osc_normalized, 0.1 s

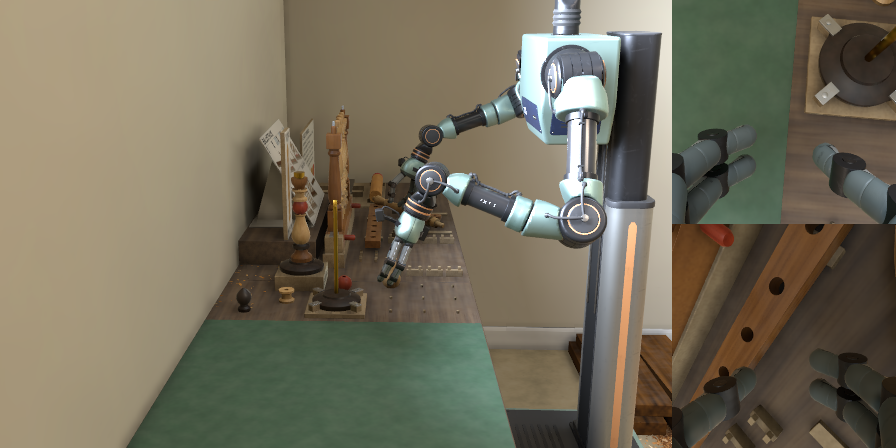R 451 -480 88, 44 14 -88, -69 -58 -44, 36, tips 0 -28 146, 12 25 147, -12 25 147. L 480 329 119, 42 1 -91, 3 -100 0, 39, tips 0 29 145, 12 -27 147, -12 -27 147. Base. Camera 469 1977 681, 7 -96 -26, -100 -7 -1

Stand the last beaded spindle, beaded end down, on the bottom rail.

[-0.023, -0.116, 0.033, 0.029, 0.085, 0.053, 0.35, 0.000, 0.000, 0.000, 0.000, 0.000, 0.000, 0.000, 0.000, 0.000, 0.000, 0.000, 0.000, 0.000, 0.000, 0.000, 0.38, 0.000, 0.000, 0.000, 0.000, 0.000, 0.000, 0.000, 0.000, 0.000, 0.000, 0.000, 0.000]
